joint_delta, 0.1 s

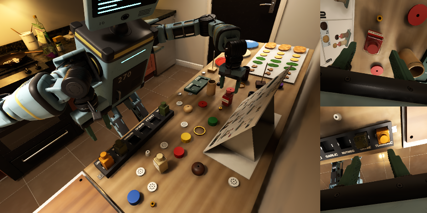R joints 133 84 -87 130 -75 104 50, 342 -375 1039, 0 1 -100, -2 -100 -1, 55. L joints 125 36 -102 83 -82 84 -51, 582 222 953, 1 0 -100, -99 12 -1, 68. Torso joints 412. Base. Camera 805 -542 1479, -53 56 -64, 78 62 -10

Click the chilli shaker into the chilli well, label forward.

L484504497500489487462500 B500500500
